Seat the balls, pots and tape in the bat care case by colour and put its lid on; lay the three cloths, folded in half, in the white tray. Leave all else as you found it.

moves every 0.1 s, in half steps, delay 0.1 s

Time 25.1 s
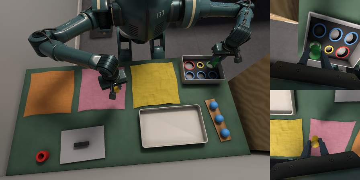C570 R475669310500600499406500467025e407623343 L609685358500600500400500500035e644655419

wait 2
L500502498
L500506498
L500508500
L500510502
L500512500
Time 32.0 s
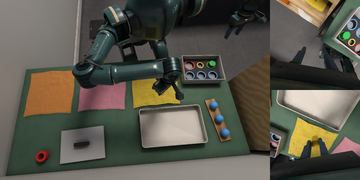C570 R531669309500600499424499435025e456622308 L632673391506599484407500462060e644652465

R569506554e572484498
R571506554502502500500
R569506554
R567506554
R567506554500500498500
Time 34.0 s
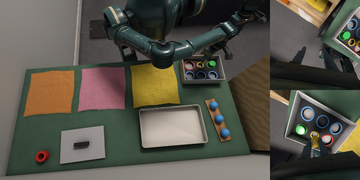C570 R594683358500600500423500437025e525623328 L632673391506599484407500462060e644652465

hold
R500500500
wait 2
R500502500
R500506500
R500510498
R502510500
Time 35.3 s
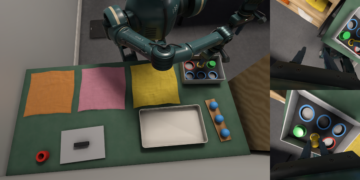C570 R594688358500600500423500437025e525626327 L632673391506599484407500462060e644652465

R500512502
R500512500
R500512500
R500512500
R500512500
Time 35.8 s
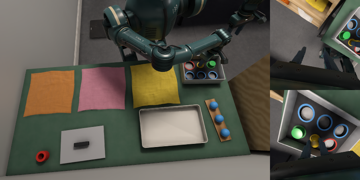C570 R594691358500600500423500437025e526627327 L632673391506599484407500462060e644652465

R500512500e502498502
R500512500
R500512500
R500510500
R500510500
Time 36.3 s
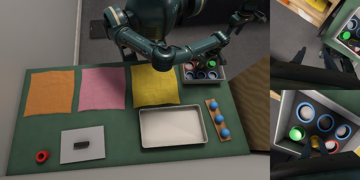C570 R594695358500600500423500437025e526628327 L632673391506599484407500462060e644652465

R500510500
R500500500
hold
hold
hold
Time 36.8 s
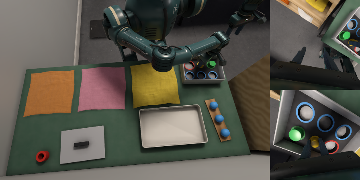C570 R594695358500600500423500437025e526628327 L632674391506599484407499462060e644652465

hold
hold
R500500500500500500510
R500500500500500500509
hold
hold
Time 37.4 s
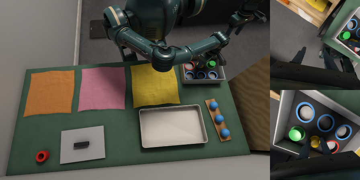C570 R594695358500600500423500437034e526628327 L632673391506599484407500462060e644652465

R500494500
R500476500
R500454500
R500430500
R494418496500500500536
R481426489
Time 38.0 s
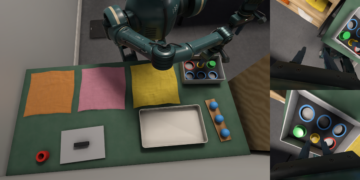C570 R594686358500600500423500437034e525624328 L632673391506599484407500462060e644652465

R463446480498502500500
R440470467496504498500
R424486458496506498500
R418494454496506498500
R418494454496506498500
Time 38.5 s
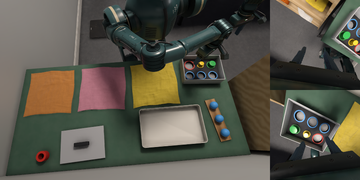C570 R582674351502600498421500439070e513617321 L632673391506599484407499462060e644652465

R418494454496506500500e414486463
R416494453498506500500e412488469
R416496453496506500500
R418496454496506498500
R418494454496506498500
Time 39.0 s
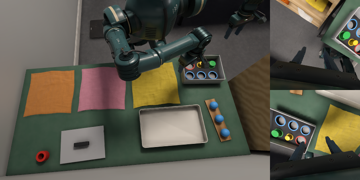C570 R563672340503600495418500442070e490614311 L632673391506599484407499462060e644652465

R418494454496506498500
R418494454496506500500
R416494453496506500500e404504503
R416494453496506500500
R418494456496506498500
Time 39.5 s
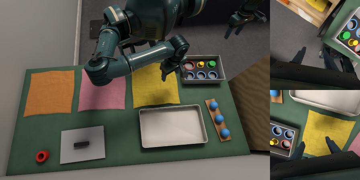C570 R539671327505599491415500447070e465616309 L632673391506599484407499462060e644652465

R418494456496506498500
R418494454496506498500
R418494454496506500500
R422496456496506500500e418522534
R430496460496506500500e428518534
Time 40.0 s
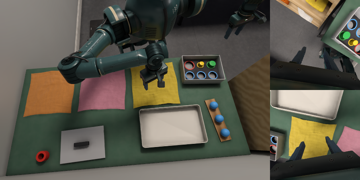C570 R518669315507599487412500452070e439622314 L632673391506599484407499462060e644652465

R442496467498506498500
R459498478498504500500
R475498485
R488498493
hold
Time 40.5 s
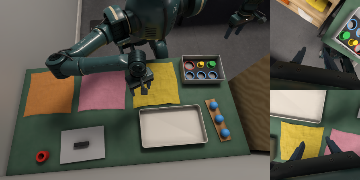C570 R504668307507599485410500455070e426627320 L632673391506599484407499462060e644652465

hold
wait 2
L500500498
L500502498498498502500
L500504496498496504500
L500506494496496506500e498512498
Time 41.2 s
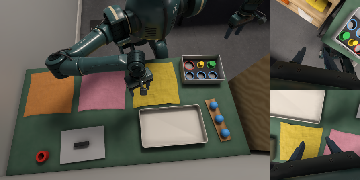C570 R504668307507599485410500456070e426627321 L632674391506598484407499462060e644652465

L499506490496496506500
L499506488494494508500e500522496
L497508486494494508500e500524494
L497510482493494510500e501526490
L495510478493494512500e501524490
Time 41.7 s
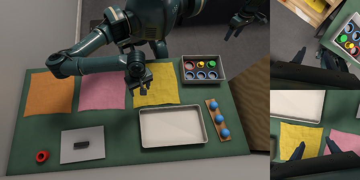C570 R504668307507599485410500456070e426627321 L632675388501598479410492458060e644656465

L493512474491494514500e501526488
L492512470491494514500e501528484
L488510465489494513500e501530478
L484508461489494513500e501534474
L480510457491496516500e504532468
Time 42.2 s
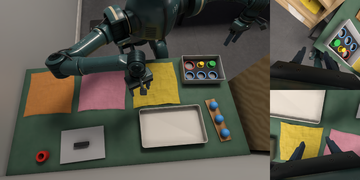C570 R504668307507599485410500456070e426627321 L630678381491595472414478454060e644662460

L479508453491498516500e504530462
L473506446491500516500e506526458
L469502442491502514500e508522454
L465500440491504512500
L461498438491504512500
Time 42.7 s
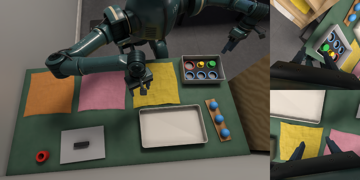C570 R504668307507599485410500456070e426627321 L623680368478591464418463456060e646669450

L455494438493506512500e507510440
L453492439494506508500e507498438
L451490439494508506500e507490436
L449488439496508502500e508486432
L447486441498508500500e506478428
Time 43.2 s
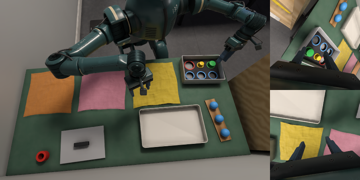C570 R504668307507599485410499456070e426627321 L612678351469587461419454463060e648671434

L447486447498508498500e504470432
L449488451498510494500e503462438
L452488453498508492500e501458440
L456488456499506490500e499450442
L460490462499506486500e499444448
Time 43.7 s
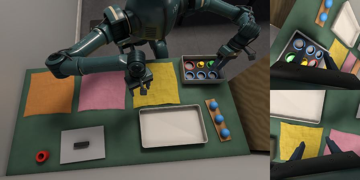C570 R504668307507599485410499456070e426627321 L599675339469587462415457470060e648662415

L468490466499504484500e496442454
L474492469499504484500e490440453
L480494471501502482500e492440462
Re498502500 L485494473499500480500e490436465
L493492476499498480500e488438471
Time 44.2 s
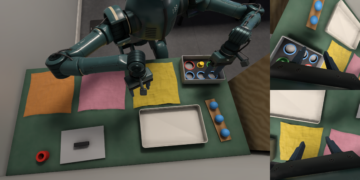C570 R504668307507599485410500456070e426627321 L590673329479591463409468474060e647647403

L499494480499498482500e487438479
L505494480499496482500e487442483
L509494482497496482500e487448487
L511492485497496482500e487454489
L513492487497496484500e486456493
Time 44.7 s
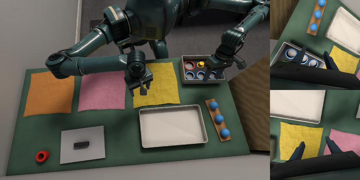C570 R504668307507599485410500456070e426627320 L590671323498593462405486471060e644631397

L513492489499494486500e486460493
L513492491499494488500e488466495
L512494493499496490500e490472497
L510494495498498492500e494478502
L508496494498498496500e496484502
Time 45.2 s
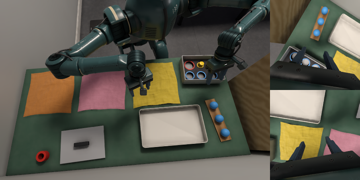C570 R504668307507599485410500456070e426627320 L593670320511591461405498468060e640622396

L506498496498498498500
hold
hold
L502508492502502500497
L505516482504502500497
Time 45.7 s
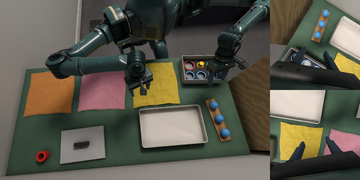C570 R504668307507599485410500456070e426627320 L594669319514591460406500467060e640620396

L510528470504502500500
L510532462504502500500
L512536459504504500500
L512536459504504502500
L512538459506504502500
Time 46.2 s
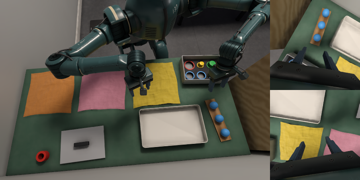C570 R504668307507599485410500456070e426627320 L596676312513592463405501469057e638623390

L512536459
L510532464504502500500
L510528470504502500500e487508481
L507520478
L505512484502502500500
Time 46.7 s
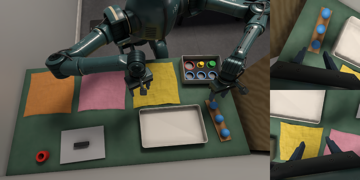C570 R504668307507599485410500456070e426627320 L599685302511594467404501471057e634628384

hold
hold
hold
L500500500
L500502498500500500496
L500510496
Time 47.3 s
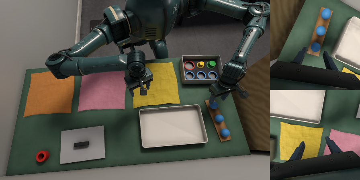C570 R504668307507599485410500456070e426627320 L600686300510594468404501472057e633629382

L500520494500500500497
L500526492
L502526492498500500500
L502528492
L502528492
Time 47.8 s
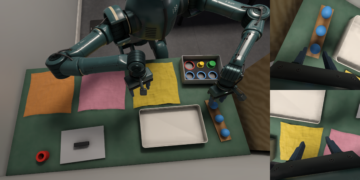C570 R504668307507599485410500456070e426627320 L600691298510594467404501472053e633632381

L501526490500500502500
L500524492
L500514494
hold
hold
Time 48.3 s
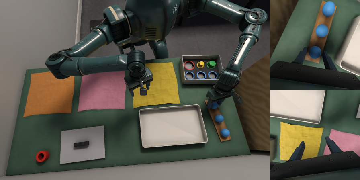C570 R504668307507599485410500456070e426627320 L600698296509594467404500472053e632635380

hold
L500500502500500500497
hold
L500500500500500500497
hold
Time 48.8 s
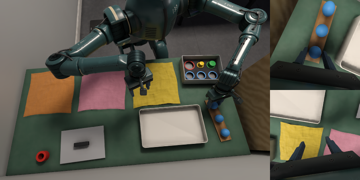C570 R504668307507599485410500456070e426627320 L600698296509594467404500472047e632635380

L500500500500500500497
L500500500
L500500500500500500497
hold
L500500500500500500497
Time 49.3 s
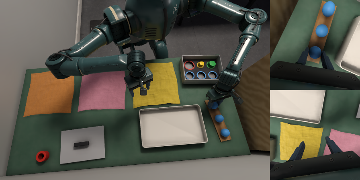C570 R504668307507599485410500456070e426627320 L600697296509594467404500472041e632635380

hold
hold
L500500500500500500497
hold
hold
L500500500500500500497
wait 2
L500484502
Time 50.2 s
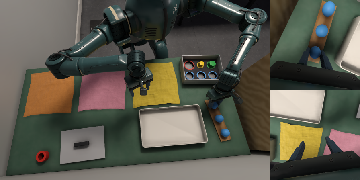C570 R504668307507599485410500456070e426627320 L600697296509594467404500472036e632635380

L500468506
L499446510e503470510
L499436512e503464512
L501438520502498500500e505464516
L502448532504494502500
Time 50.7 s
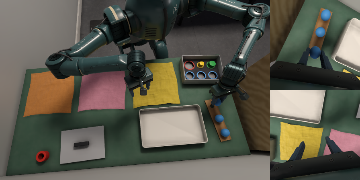C570 R504668307507599485410500456070e426627320 L600686298509594467404500472035e633630382

L507466548508488504500
L511482563514482509500
L514494573518480509500
L514496577518480509500
L514498577518480509500
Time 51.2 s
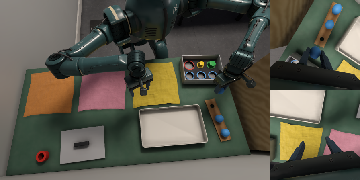C570 R504668307507599485410500456070e426627321 L603680314508597478409498459035e638626389

L514498575518480509500
L514498577518478509500
L514498577518478509500e521496547
L514502573516480509500e520500545
L512510567516482509500e518506541
